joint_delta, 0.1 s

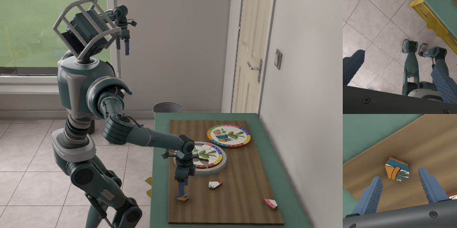R joints 67 112 -95 116 -95 63 -129, 226 -523 68, 0 -1 -100, 72 69 -1, 60. L joints 143 66 -106 114 -57 110 -129, 329 301 399, 0 -1 -100, 0 -100 1, 110. Torso joints 385. Base. Camera -418 -1526 1033, 45 77 -47, 87 -50 1

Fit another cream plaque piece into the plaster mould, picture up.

R497497494497498492500495 B500500500
